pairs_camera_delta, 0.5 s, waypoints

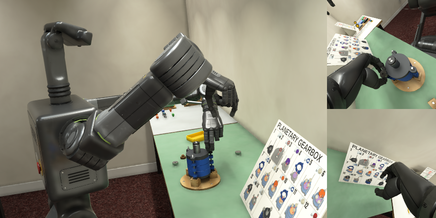R 173 10 1000, 12 96 25, 94 -3 -35, 21, tips 15 22 124, 15 72 126, 6 44 74, -10 40 66, -22 39 59. L 181 145 1340, 12 96 24, 8 -25 96, 19, tips 14 -28 124, 24 -62 125, 7 -62 125, -10 -43 56, -22 -42 51. Base. Camera 628, -12 -96 -24

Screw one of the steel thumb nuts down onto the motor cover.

R: position x=-1 y=-1 z=+1 rotation rx=-0.1 ry=+0.0 rz=+0.0 grip=-1 thumb thumb_x=+0 thumb_y=+0 thumb_z=+0 index index_x=+0 index_y=-1 index_z=+0 middle middle_x=+0 middle_y=+0 middle_z=+0 ring ring_x=+0 ring_y=+0 ring_z=+0 little little_x=+0 little_y=-1 little_z=-1 | L: position x=+0 y=+0 z=+1 rotation rx=-6.2 ry=-50.2 rz=-13.0 grip=+8 thumb thumb_x=+1 thumb_y=+4 thumb_z=+0 index index_x=+0 index_y=-5 index_z=+0 middle middle_x=+0 middle_y=-4 middle_z=+0 ring ring_x=+0 ring_y=+0 ring_z=+0 little little_x=+0 little_y=+0 little_z=+0 | base forward=+1 left=+0 turn_left=+0.0
